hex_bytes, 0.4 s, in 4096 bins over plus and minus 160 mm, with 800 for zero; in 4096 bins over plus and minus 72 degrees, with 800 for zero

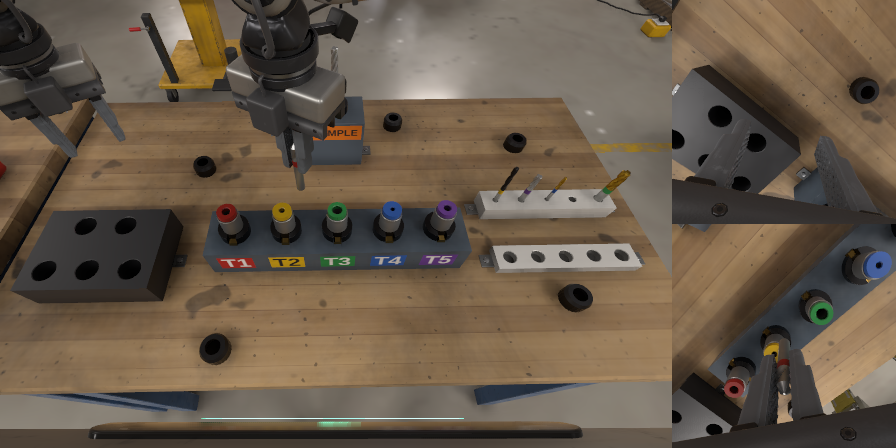R -49 307 296, 1 100 0, 88 -1 -48, 11. L -363 346 374, 0 100 0, 87 0 50, 58. Base. Head 0 57. Camera 518, 0 84 54, 100 0 0

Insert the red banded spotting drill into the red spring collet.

55E48B7D2800800800FFF800800800800800800797800800800800800
